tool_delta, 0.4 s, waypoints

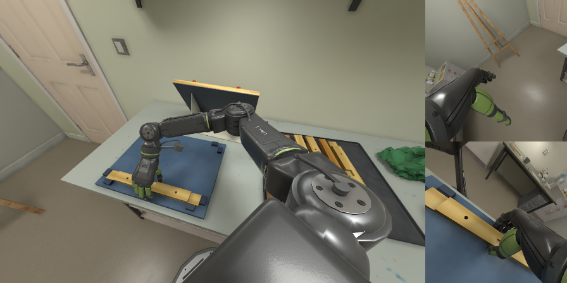R -219 514 261, -2 100 1, -26 1 -97, 47, tips 15 15 125, 21 77 125, 4 78 125, -12 77 122, -27 79 109. L -524 128 -142, 0 100 0, 96 0 -28, 96, tips 15 12 123, 21 -106 124, 4 -106 125, -13 -107 122, -28 -104 102. Base. Head -38 45. Camera 549, 0 71 71, 100 0 0

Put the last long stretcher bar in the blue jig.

R506490472500500509499t500500500i500501500m500500500r500501500l500501500 L500500500500500500500 B500500500
